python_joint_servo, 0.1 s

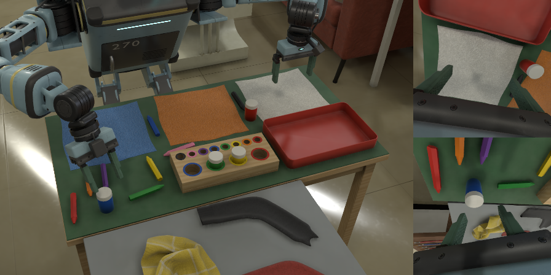R joints 134 44 -98 89 -95 64 -154, 672 -237 859, 43 16 -89, -36 93 0, 61. L joints 142 75 -95 114 99 -99 39, 448 396 884, 0 0 -100, 0 -100 0, 110. Torso joints 276. Base. Camera 1518 -304 1731, -70 27 -67, 35 94 1
right.servo_j([2.338, 0.772, -1.702, 1.549, -1.661, 1.119, -2.689])
right.gripper.move(0.061)
left.servo_j([2.472, 1.312, -1.652, 1.992, 1.721, -1.720, 0.689])
left.gripper.move(0.110)
torso.move(0.276)
base.move(0.000, 0.000, 0.000)

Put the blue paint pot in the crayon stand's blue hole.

right.servo_j([2.291, 0.790, -1.714, 1.550, -1.694, 1.074, -2.696])
